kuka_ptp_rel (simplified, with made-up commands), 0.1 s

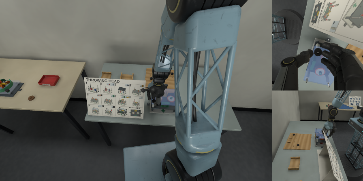R joints -14 22 -15 137 14 23 -18, 494 6 973, 0 0 -100, 100 8 0, 28, tips 0 -26 176, 30 24 178, 0 25 179, -30 24 178. Torso joints 570. Base. Camera 15 194 1714, 61 -8 -79, -12 -99 0

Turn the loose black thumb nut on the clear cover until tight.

GRIP(24.0)
SET_thumb({thumb_x 0.0, thumb_y 2.9, thumb_z 0.0})
SET_index({index_x 0.0, index_y -2.6, index_z 0.0})
SET_ring({ring_x 0.0, ring_y -1.2, ring_z 0.0})
